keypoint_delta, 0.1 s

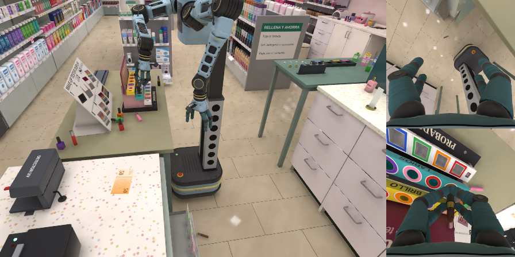R -284 557 1219, -19 97 -16, 61 -1 -79, 0, tips 18 -7 131, 19 6 131, -19 14 131, -19 -15 131. L 44 624 926, 0 100 0, -76 0 65, 100, tips 18 58 131, 19 -58 131, -19 -57 131, -19 58 131. Base. Camera 1610, 2 58 81, 100 -3 0

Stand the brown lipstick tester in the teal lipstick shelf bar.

R500516501500501499501501500t500502499i500496498m500496499r500504498 L500500500497500503503500497t500500500i500500500m500500500r500500500 B500500500
